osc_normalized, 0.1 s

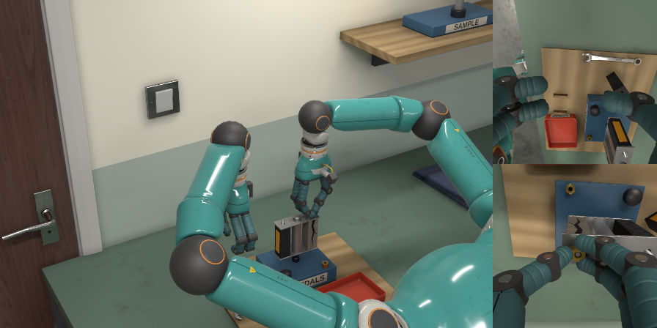R 473 -37 1056, 0 1 -100, 13 99 1, 1, tips 0 -10 145, 12 8 146, -12 8 147. L 431 232 1110, 0 0 -100, 97 -25 0, 45, tips 0 32 129, 12 -30 131, -12 -30 131. Base. Camera -500 986 1962, 67 -57 -49, -65 -76 -1

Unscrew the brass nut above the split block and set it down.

[0.009, -0.001, 0.001, 0.004, -0.011, 0.354, 1.00, 0.000, 0.000, 0.000, 0.000, 0.000, 0.000, 0.000, 0.000, 0.000, 0.000, 0.000, 0.000, 0.000, 0.000, 0.000, 0.29, 0.000, 0.000, 0.000, 0.000, 0.000, 0.000, 0.000, 0.000, 0.000, 0.000, 0.000, 0.000]
